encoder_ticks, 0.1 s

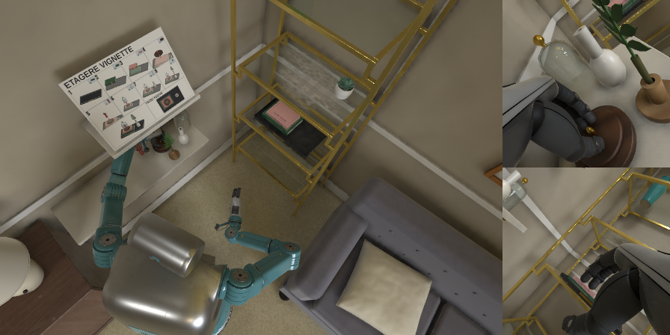R joints 61 42 -99 117 -43 -77 105, 532 -118 788, 72 9 -68, 68 9 73, 53, tips 15 13 124, 21 80 125, 4 81 125. L joints 68 31 -20 53 55 -67 -25, 708 358 836, 6 -8 -99, -94 34 -8, 22, tips 15 -28 124, 21 -65 125, 4 -65 125. Torso joints 207. Base. Camera 33 -247 2169, 44 6 -89, 25 -97 5
2745,2520,918,3380,1557,1177,3237,53,15,13,124,21,80,125,4,81,125,2819,2399,1821,2652,2674,1286,1766,22,15,-28,124,21,-65,125,4,-65,125,207,0,0,2048

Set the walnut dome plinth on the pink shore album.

2745,2520,918,3380,1557,1177,3237,53,15,13,124,21,80,125,4,81,125,2819,2399,1821,2651,2674,1287,1766,13,15,-33,124,21,-60,125,4,-60,125,207,0,0,2048
